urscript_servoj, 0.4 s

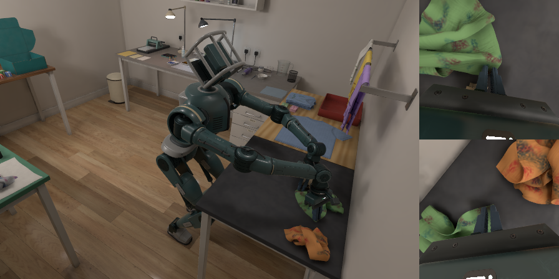R joints 85 9 -90 36 -105 77 59, 680 -164 776, 23 -13 -96, -49 -87 -1, 7. L joints 84 1 -87 46 93 -78 -48, 587 -30 775, 0 -25 -97, -100 1 -1, 8. Torso joints 248. Base. Camera 579 -985 1592, -38 73 -57, 86 50 6
servoj([1.4916, 0.1584, -1.5771, 0.6354, -1.8264, 1.3511, 1.0301]) # right
rq_move(238) # right
servoj([1.4593, 0.0226, -1.5097, 0.7965, 1.6310, -1.3605, -0.8303]) # left
rq_move(236) # left
set_torso([0.248])
set_base([0.000, 0.000, 0.0000])

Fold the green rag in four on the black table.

servoj([1.4855, 0.1820, -1.5801, 0.6700, -1.8300, 1.3448, 1.0437]) # right
rq_move(249) # right
servoj([1.4533, 0.0306, -1.5127, 0.8189, 1.6284, -1.3611, -0.8154]) # left
rq_move(247) # left
set_base([0.000, 0.000, -0.0002])
